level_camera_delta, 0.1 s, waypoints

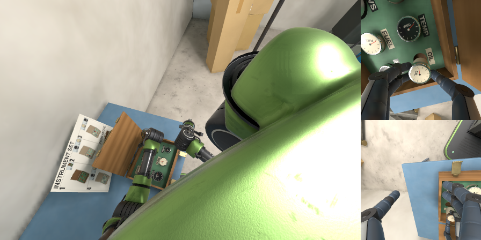R 36 787 334, -2 97 26, -30 24 -92, 87, tips 0 -52 145, 12 52 146, -12 51 147. L -186 892 305, 0 100 0, -76 0 65, 34, tips 0 25 145, 12 -27 147, -12 -25 146. Base. Head -43 62. Camera 1002, 0 88 47, 100 0 0

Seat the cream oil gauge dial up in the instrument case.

R500500500t500500500i500500500m500500500 L499522497500500500486t500476492i500524491m500522492 B500500500
